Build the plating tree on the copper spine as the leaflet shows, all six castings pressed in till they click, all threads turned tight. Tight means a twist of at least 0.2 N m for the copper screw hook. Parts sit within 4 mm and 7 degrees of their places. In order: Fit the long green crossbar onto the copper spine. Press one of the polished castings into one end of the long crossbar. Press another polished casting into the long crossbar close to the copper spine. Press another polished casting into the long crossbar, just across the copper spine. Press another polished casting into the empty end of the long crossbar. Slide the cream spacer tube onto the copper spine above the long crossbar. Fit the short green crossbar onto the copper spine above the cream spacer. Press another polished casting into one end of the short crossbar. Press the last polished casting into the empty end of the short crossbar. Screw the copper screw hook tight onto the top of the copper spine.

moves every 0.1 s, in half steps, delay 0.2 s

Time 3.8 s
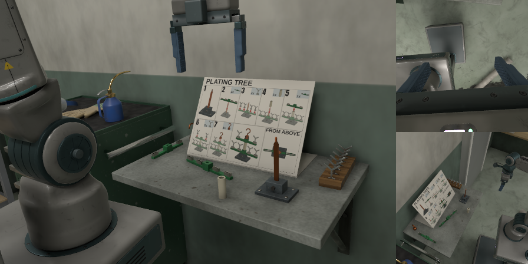C518 R505520409501600501588500453110e428452367

hold
B505500497
B517500488
B533499476
B547498465
B555498461
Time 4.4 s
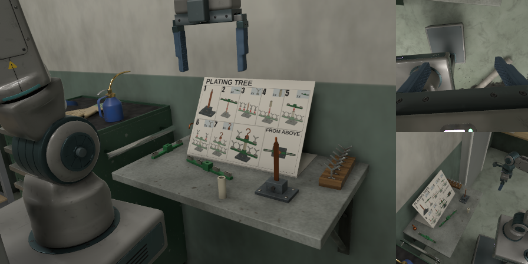C518 R507520410501600501587500452110e429452369

B557498462
B552498465
B541499471
B526499483
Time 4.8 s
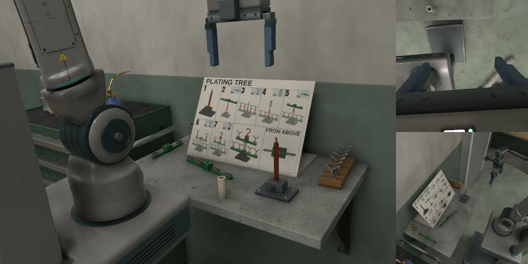C518 R523520421501600501582500442110e439452388

hold
hold
hold
hold
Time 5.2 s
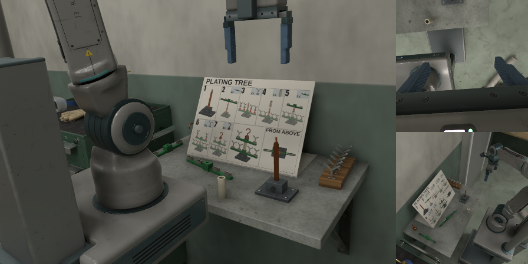C518 R530520426501600500579500439110e446452398

hold
hold
hold
hold
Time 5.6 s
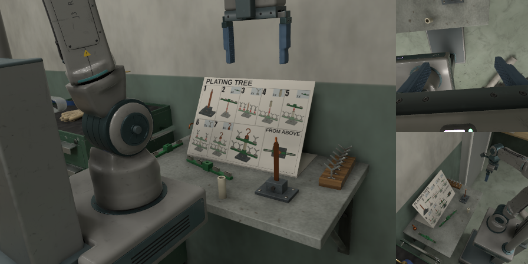C518 R529520425501600501579500439110e446452397

R496514514500500500460
R489530527500502500460
R481554549498510501460
R474570566495522504473
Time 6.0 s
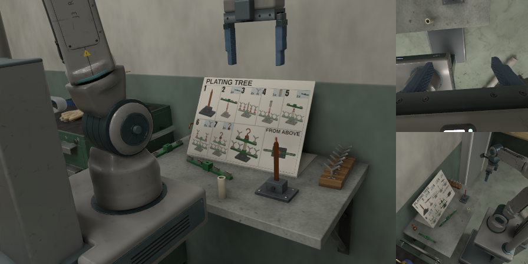C518 R529522427501600501579500439083e446452398

R470582580492540506500
R467588585491554511500
R465590586492564512500
R465588586493568514500
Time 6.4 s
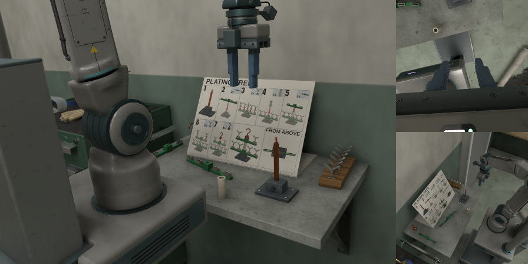C518 R523537441497600497564500423044e450451403

R464588588494568515500
R465588589496568517500
R466588591498568517500
R465586592500568516500
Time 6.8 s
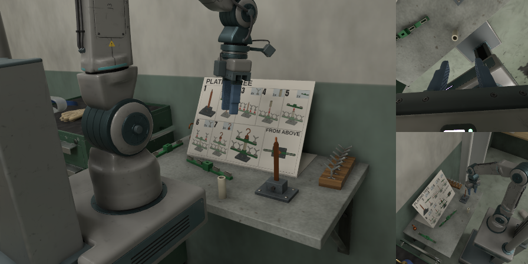C518 R516556459484599496522499402044e462450418

R466586593503568516500
R467588595507568515500
R469588594509568514500
R469586594509568514500
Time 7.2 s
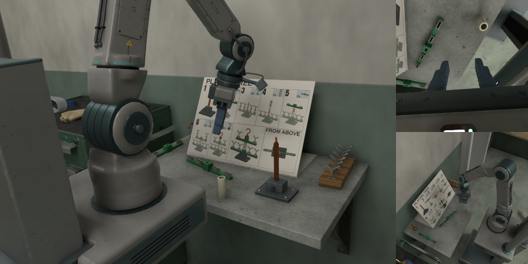C518 R508574479472596506474499403044e475454436

R472580591509562511500
R477574582511556509500
R483556561508540506500
R489536540505522503500
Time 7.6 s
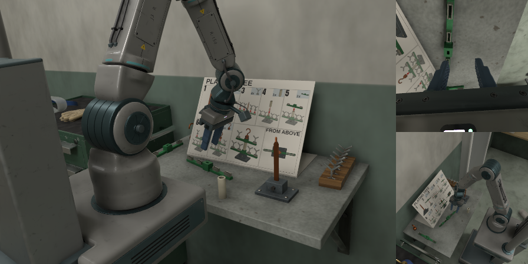C518 R502592498471592525434499425044e485461451

R495516522504508499500
hold
hold
hold
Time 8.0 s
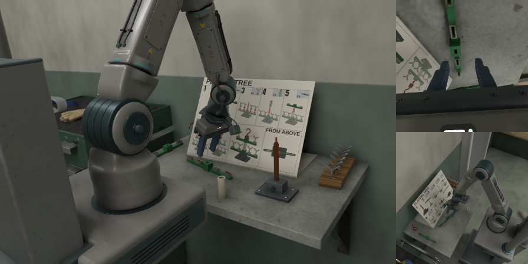C518 R499599505473591532424500436044e491467457

R503514510500502500500
R504532520500504500500
R504550520500506500500
R503558516
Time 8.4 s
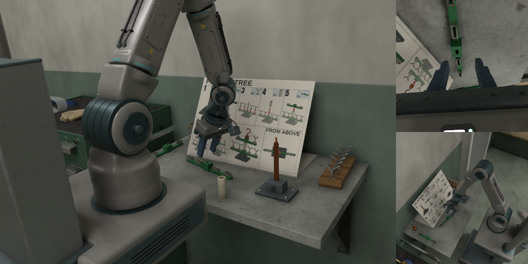C518 R500601506473591532423500436044e492467458

R501554507
R500542503
R500522500
hold
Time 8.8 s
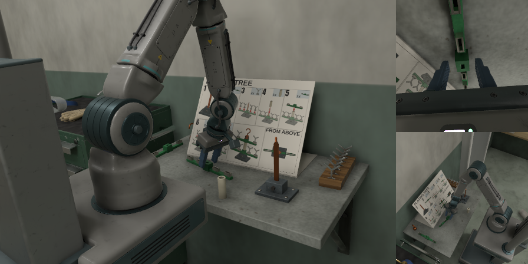C518 R500612509474591533422500438044e500475464

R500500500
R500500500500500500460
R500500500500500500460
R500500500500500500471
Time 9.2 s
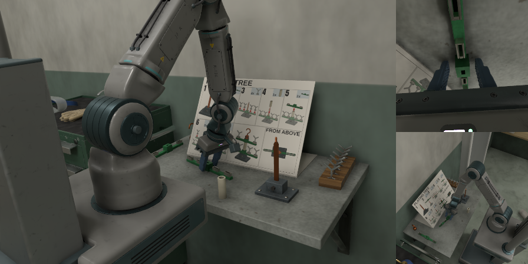C518 R500614509474591533422500438043e502478465

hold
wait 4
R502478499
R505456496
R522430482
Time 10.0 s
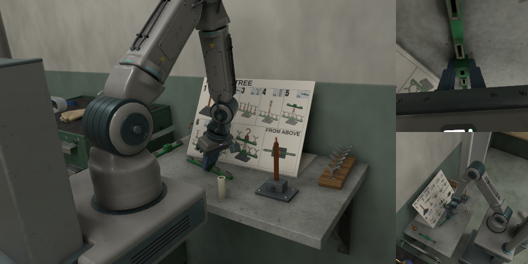C518 R500614509474591533422500438022e502478465

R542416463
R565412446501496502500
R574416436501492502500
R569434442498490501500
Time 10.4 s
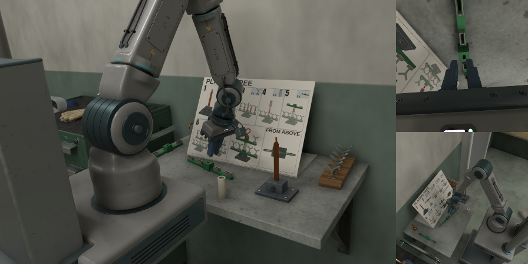C518 R506599504474591533422500438000e494469458

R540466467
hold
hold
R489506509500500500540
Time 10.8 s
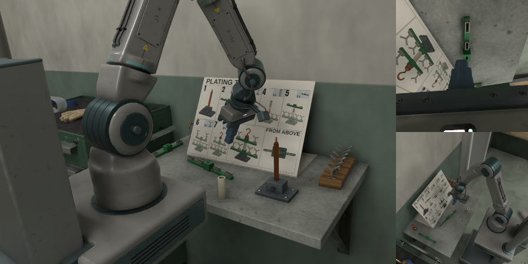C518 R518587494472591532425500434000e491463449

R476516518500500500540
R459530532500502500532
R449540542500506500500
R448546546
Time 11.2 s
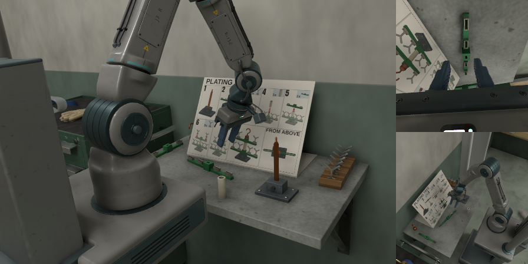C518 R514590497472591532425500434045e491463450

R450546547500504500500
R460536536
R474524525
R486510512502500499500
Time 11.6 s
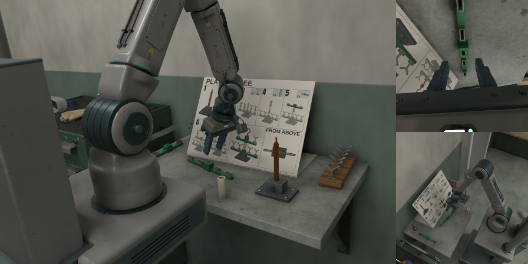C518 R503600507473591532423499437045e493468459

hold
R500500500
hold
R502502499
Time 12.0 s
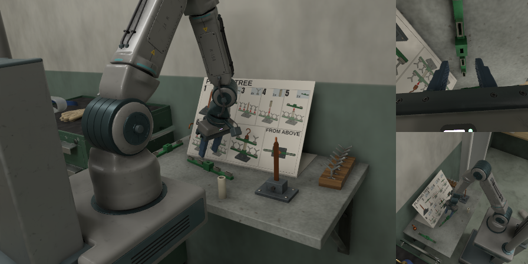C518 R501601509473591533423500437045e493469460

R500514500
R498528501500502500500
R498542501
R499548498500502500500
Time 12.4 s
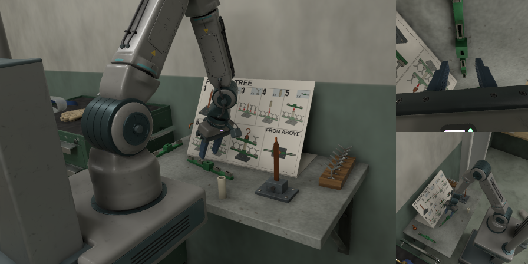C518 R501603509473591533423500437045e494470460

R499544498
R500532500
R500518500
hold
